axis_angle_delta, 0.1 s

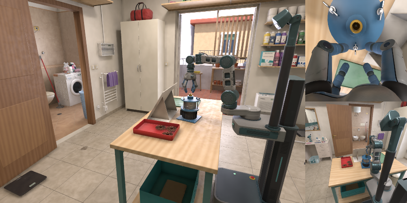R 545 -35 238, 1 0 -100, 90 -43 0, 60, tips 0 -38 158, 42 0 158, 0 41 158, -40 0 158. Base. Camera 291 1434 585, 36 -88 -29, -93 -38 -1

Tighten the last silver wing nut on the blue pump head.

position: -0.1 0.1 -0.2; rotation: -0.01 0.03 1.00 15.5; gripper: 3.8; thumb: 0.0 1.3 0.0; index: -1.3 0.0 0.0; middle: 0.0 -1.3 0.0; ring: 1.3 0.0 0.0
base: 0.0 0.0 0.0
